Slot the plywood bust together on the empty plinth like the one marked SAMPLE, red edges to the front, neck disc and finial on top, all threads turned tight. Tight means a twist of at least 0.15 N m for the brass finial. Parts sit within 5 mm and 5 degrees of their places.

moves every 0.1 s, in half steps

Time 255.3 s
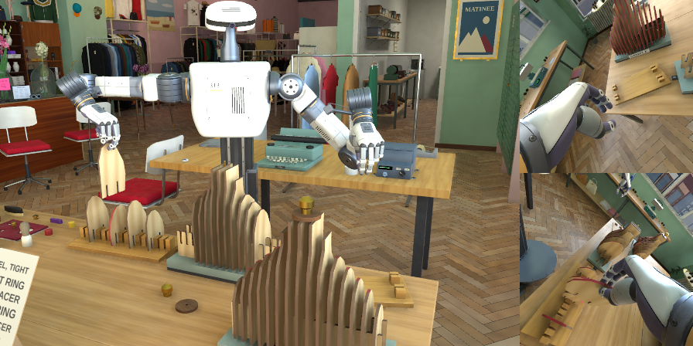C515 R377578616500600500595500468002t515540624i522558625m504557624r490540567l478539560e331537699 L574593581500600500490500600023t515472624i523434626m506434625r490460566l478461560e586599664

R558462462
R565472455
R570482452
R574492451500500498500
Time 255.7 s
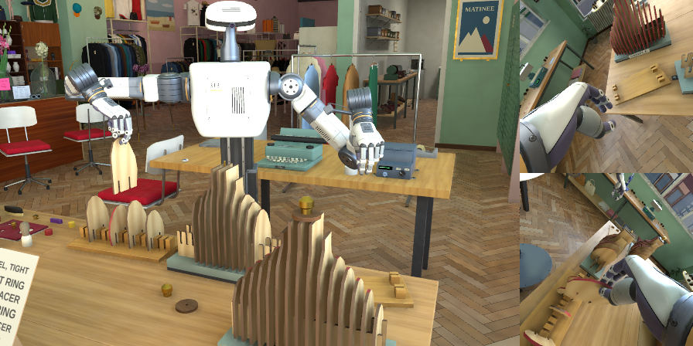C515 R390573607500600501595500468002t515540624i522558625m504557624r490540567l478539560e330538685 L574593581500600500490500600023t515472624i523434626m506434625r490460566l478461560e586599664

R579502449
R580512450e510506414
R578524451500500498500e513502417
R580532452
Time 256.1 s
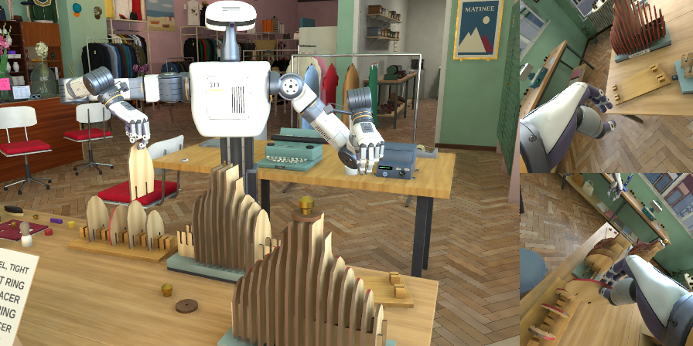C515 R406577597501600501595499468002t515540624i522558625m504557624r490540567l478539560e333540667 L574593581500600500490500600023t515472624i523434626m506434625r490460566l478461560e586599665

R580540454498500498500
R582546454499500496500
R579548456
R579546460499500496500
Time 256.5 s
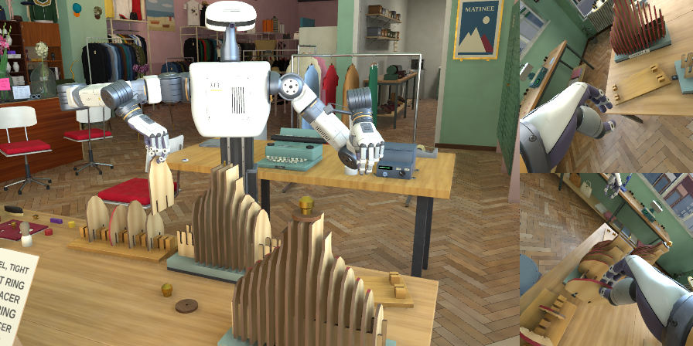C515 R422586587503600501595497468002t515540624i522558625m504557624r490540567l478539560e338543651 L574593581500600500490500600023t515472624i523434626m506434625r490460566l478461560e586599665

R578540464
R573530467497500495500e535514441
R571522470e537508444
R564514473
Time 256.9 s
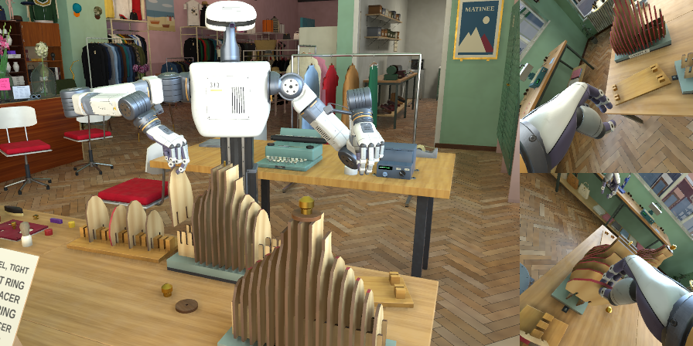C515 R437591581505600500595495468002t515540624i522558625m504557624r490540567l478539560e346546638 L574593581500600500490500600023t515472624i523434626m506434625r490460566l478461560e586599665

R559510476498500498500
R550508481499500496500
R539506487
R524502490498500498500
